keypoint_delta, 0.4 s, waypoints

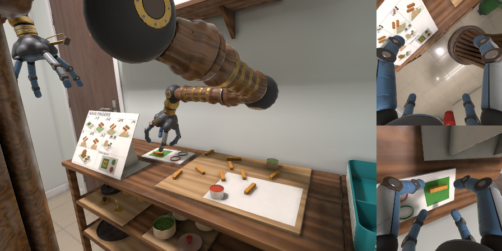R -166 316 1017, -35 89 30, -11 -36 93, 96, tips 0 -58 179, 58 0 179, 0 58 179, -58 0 179. L -495 7 739, 18 98 4, 85 -14 -51, 195, tips 0 110 179, 110 0 179, 0 -110 179, -110 0 179. Camera 411, -1 23 97, 100 6 0

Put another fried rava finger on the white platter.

R561472403572518473617510533t500486500i515500500m500515500r485500500 L500500500500500500500499500
